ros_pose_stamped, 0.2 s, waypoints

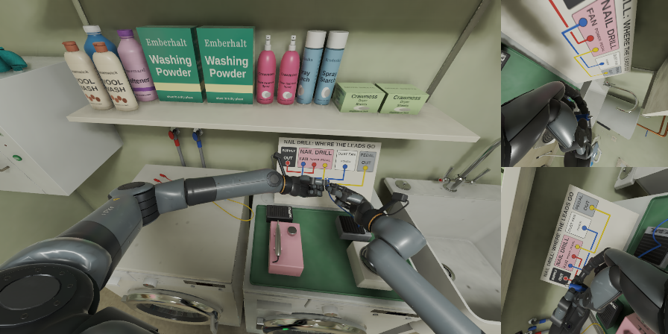R 611 -98 239, 38 92 -1, 76 -33 -56, 15, tips 17 25 123, 25 68 125, 6 44 75, -13 40 67. L 622 -88 250, 4 -95 30, -54 23 81, 0, tips 15 -34 106, 25 -55 110, 6 -45 64, -14 -43 56. Base. Camera 130 26 703, 71 23 -66, 31 -95 0
right_pose: {position: {x: 0.6106, y: -0.0981, z: 0.2387}, orientation: {x: -0.682, y: -0.205, z: -0.444, w: 0.544}}
right_gripper: {position: 0.0145}
right_thumb: {thumb_x: 0.0172, thumb_y: 0.0250, thumb_z: 0.1232}
right_index: {index_x: 0.0254, index_y: 0.0682, index_z: 0.1247}
right_middle: {middle_x: 0.0056, middle_y: 0.0439, middle_z: 0.0748}
right_ring: {ring_x: -0.0131, ring_y: 0.0405, ring_z: 0.0667}
left_pose: {position: {x: 0.6217, y: -0.0880, z: 0.2501}, orientation: {x: 0.573, y: -0.154, z: 0.239, w: 0.769}}
left_gripper: {position: 0.0000}
left_thumb: {thumb_x: 0.0154, thumb_y: -0.0344, thumb_z: 0.1057}
left_index: {index_x: 0.0247, index_y: -0.0554, index_z: 0.1101}
left_middle: {middle_x: 0.0056, middle_y: -0.0446, middle_z: 0.0640}
left_ring: {ring_x: -0.0136, ring_y: -0.0431, ring_z: 0.0559}
base: {forward: 0.0000, left: 0.0000, turn_left: 0.000}

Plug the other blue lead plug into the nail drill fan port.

right_pose: {position: {x: 0.6138, y: -0.0887, z: 0.2347}, orientation: {x: -0.690, y: -0.215, z: -0.433, w: 0.538}}
right_gripper: {position: 0.0150}
right_thumb: {thumb_x: 0.0172, thumb_y: 0.0244, thumb_z: 0.1233}
right_index: {index_x: 0.0258, index_y: 0.0685, index_z: 0.1247}
right_middle: {middle_x: 0.0056, middle_y: 0.0439, middle_z: 0.0731}
right_ring: {ring_x: -0.0131, ring_y: 0.0405, ring_z: 0.0660}
left_pose: {position: {x: 0.6224, y: -0.0879, z: 0.2507}, orientation: {x: 0.574, y: -0.156, z: 0.239, w: 0.768}}
left_gripper: {position: 0.0003}
left_thumb: {thumb_x: 0.0175, thumb_y: -0.0397, thumb_z: 0.1037}
left_index: {index_x: 0.0236, index_y: -0.0491, index_z: 0.1065}
left_middle: {middle_x: 0.0056, middle_y: -0.0446, middle_z: 0.0639}
left_ring: {ring_x: -0.0134, ring_y: -0.0422, ring_z: 0.0568}
base: {forward: 0.0000, left: 0.0000, turn_left: -0.001}
